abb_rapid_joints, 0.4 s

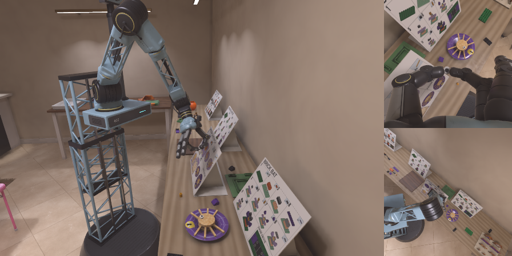R joints 21 43 45 136 64 -53 52, 628 65 293, 54 -26 -80, -41 -91 2, 10, tips 0 -20 158, 30 110 168, 0 13 160, -30 110 168. Torso joints 719. Base. Camera 1153 -839 792, -50 80 -34, 85 53 -2
MoveAbsJ [21.1,42.7,44.7,135.9,64.3,-53.5,51.5], vmax, fine, tool0;
g_MoveTo 9.6;
Set_thumb [0.0,-20.0,157.9];
Set_index [30.3,110.3,168.1];
Set_middle [0.0,12.9,160.2];
Set_ring [-30.3,110.3,167.8];
Set_torso [719.5];
Set_base [0.0,0.0,0.0];

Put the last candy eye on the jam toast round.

MoveAbsJ [23.8,50.3,38.5,128.4,60.8,-54.0,50.1], vmax, fine, tool0;
g_MoveTo 0.0;
Set_thumb [0.0,-17.3,156.4];
Set_index [30.3,110.0,168.2];
Set_middle [0.0,9.3,158.3];
Set_base [0.0,-0.1,0.0];
